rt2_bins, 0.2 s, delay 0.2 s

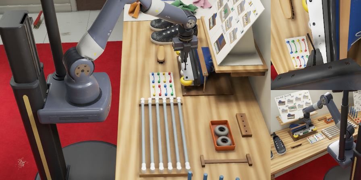R 526 206 120, -1 5 -100, 99 15 0, 5. Base. Camera 326 -1271 1144, -2 78 -63, 100 0 -4

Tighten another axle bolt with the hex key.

0 129 128 128 128 128 116 255 128 128 128
